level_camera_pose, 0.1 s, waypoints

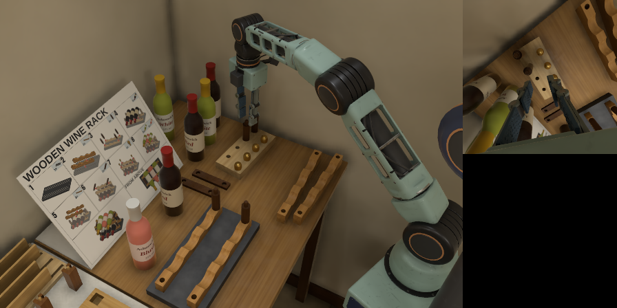R 51 914 1082, 2 100 -1, 65 -2 -76, 36. Base. Camera 1070, 0 71 71, 100 0 0
R513729520502600499565498424036 B500500500

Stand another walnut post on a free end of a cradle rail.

R513733529501600500565499424036
